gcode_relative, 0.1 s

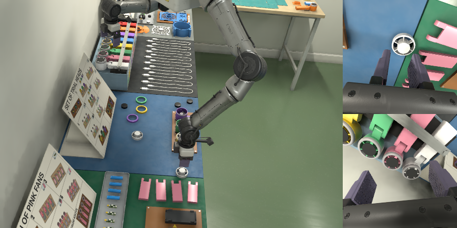R 150 -260 247, 0 -7 -100, -7 99 -7, 94. L 254 486 73, 0 0 -100, 57 82 0, 34. Base. Camera 1015 1209 1182, -52 -57 -64, -78 62 9

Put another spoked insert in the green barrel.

T2 G91 G1 X1.2 Y0.4 Z-7.8 A-0.2 B0.1 C-1.2 S33.6
